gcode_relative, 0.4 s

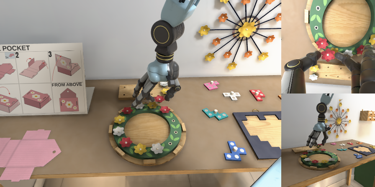R 597 40 91, 2 3 -100, 43 90 3, 39, tips 0 -33 176, 30 108 170, 0 30 178, -30 97 175. Camera 162 425 593, 64 -43 -64, -56 -83 -1

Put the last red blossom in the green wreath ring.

G91 G1 X-76.9 Y36.2 Z-0.2 A0.3 B-0.3 C-16.1 S24.7
